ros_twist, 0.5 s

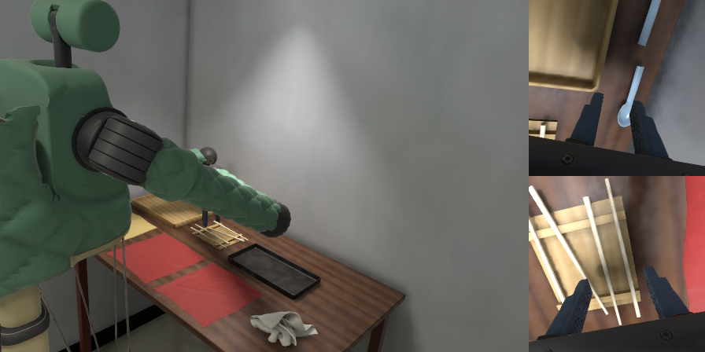R 725 166 90, 0 0 -100, -100 0 0, 60. L 908 351 98, 27 -1 -96, 96 4 27, 32. Base. Camera -443 -1088 957, 71 60 -35, 67 -74 9

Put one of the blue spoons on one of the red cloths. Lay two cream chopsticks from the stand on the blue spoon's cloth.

right_twist: {linear: {x: 0.002, y: 0.016, z: -0.056}, angular: {x: 0.00, y: 0.00, z: 0.00}}
right_gripper: {position: 0.057}
left_twist: {linear: {x: 0.069, y: -0.032, z: -0.068}, angular: {x: -0.03, y: -0.07, z: 0.09}}
left_gripper: {position: 0.029}
cmd_vel: {linear: {x: 0.000, y: 0.000}, angular: {z: 0.000}}
